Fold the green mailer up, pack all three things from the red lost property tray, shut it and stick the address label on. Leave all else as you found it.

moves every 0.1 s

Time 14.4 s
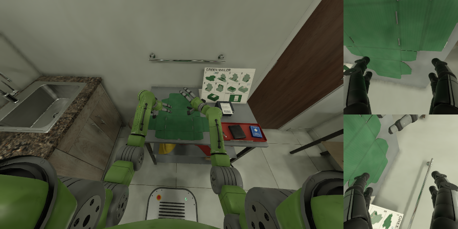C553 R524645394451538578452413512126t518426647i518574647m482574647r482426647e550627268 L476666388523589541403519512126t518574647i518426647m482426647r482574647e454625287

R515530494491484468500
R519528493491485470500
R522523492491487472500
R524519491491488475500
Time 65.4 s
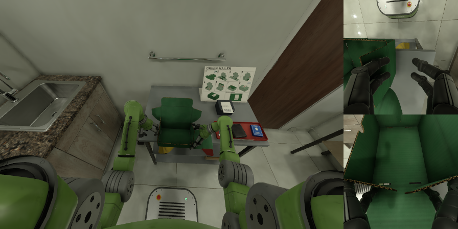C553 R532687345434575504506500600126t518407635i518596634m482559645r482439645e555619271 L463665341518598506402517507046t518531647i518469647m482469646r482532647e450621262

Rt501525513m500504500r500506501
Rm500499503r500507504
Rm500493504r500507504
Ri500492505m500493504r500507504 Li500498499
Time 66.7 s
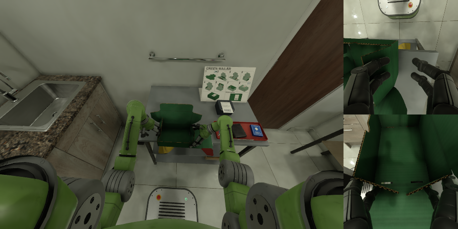C553 R533687345435576503506500600126t518420644i518588640m482562648r482443648e555618271 L467665341518598506402517506046t518531647i518469646m482469646r482532647e451621263

L524509500500500496500i500497501
L521517500500500494500
L518521500500500494500i500494501
L514524500499500496500i500492501
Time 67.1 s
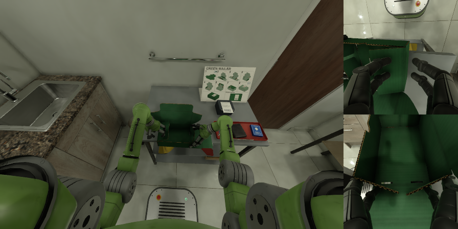C553 R533687345435576503506500600126t518420644i518588640m482562648r482443648e555618271 L476670341524597506403524506043t518531647i518472646m482469646r482532647e451623263

L510526500500500499500i500492501
L506527501500500504500
L503527500501499508500i500496501
L502526500501499511500i500499501
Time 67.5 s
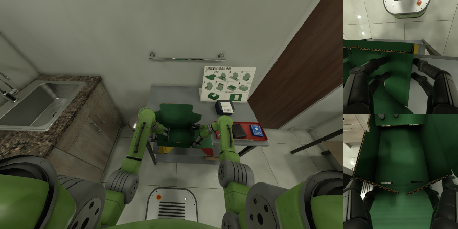C553 R532687345435576503506500600126t518419643i518588640m482562648r482444648e555618271 L479680341520598505402520506052t518532647i518464647m482468646r482532647e452627263

L501524500501499512500t500499500m500502500r500498500
L500516501501500509500t500494499i500509499m500508499r500492499
Lt500493499i500511498m500510499r500491499
Lt500493499i500510498m500510499r500490498
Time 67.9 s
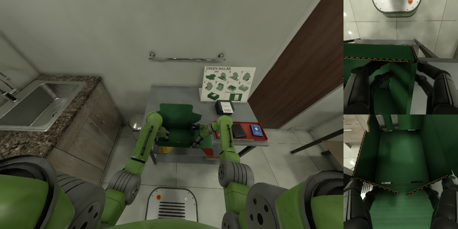C553 R532687345435576503506500600126t518419643i518588640m482562648r482444648e555618271 L479686341508599507401508506045t518530646i518469647m482472646r482530646e454628263

Lt500493499r500490498
Lt500495499i500502500m500504499r500492499
Lt500497499i500498500m500501499r500495499
Lt500499500i500496501m500499500r500498500
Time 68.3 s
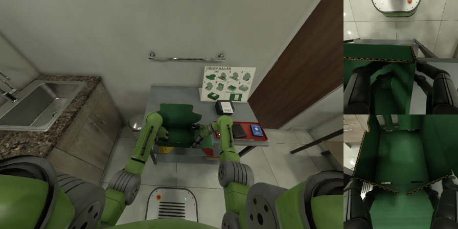C553 R533687345435576503506500600126t518419643i518588640m482562648r482444648e555618271 L479686341508599507400508506040t518528646i518472646m482475646r482528646e454628263

Lt500493498i500504499m500506498r500489497
L498502502t500489497i500513497m500512497r500484496
L495503502500500498500t500486496i500517495m500515496r500480494
L494502502t500486496i500514496m500515496r500480494
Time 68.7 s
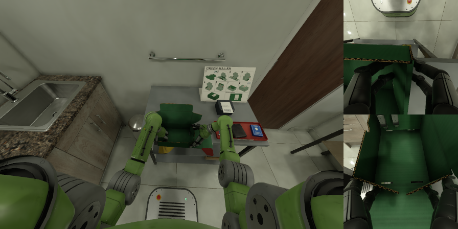C553 R533687345435576503506500600126t518419643i518588640m482562648r482444648e555618271 L478687341509599507401508506027t518523645i518480644m482481644r482523645e453629262

L494502502501500498500t500487496i500511497m500513496r500481494
L493502502t500487497i500509498m500511497r500481494
L493501502501500498500t500488497i500509498m500511497r500482494
L495500502502501496500t500490497i500510497m500512496r500483494
